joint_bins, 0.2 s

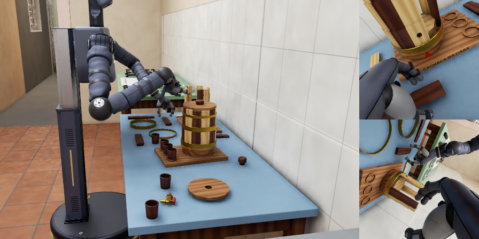R joints -6 47 9 126 94 -63 -125, 456 -223 255, 86 33 -40, -43 88 -19, 54, tips 15 12 124, 24 81 125, 7 81 126, -10 40 66, -21 39 59. L joints 54 48 -98 123 10 -63 102, 421 104 60, 0 -25 -97, -100 -2 0, 54, tips 15 -12 124, 23 -82 126, 6 -81 125, -10 -40 66, -22 -40 59. Torso joints 732. Base. Camera 117 -1744 559, 20 94 -27, 98 -20 2

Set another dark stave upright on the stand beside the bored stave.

128 128 128 128 128 128 128 142 128 128 128 128 128 128 128 128 128 128 128 128 128 128 128 137 129 125 129 137 109 111 144 128 128 128 128 128 128 128 128 128 128 128 128 128 128 128 128 128 128 128
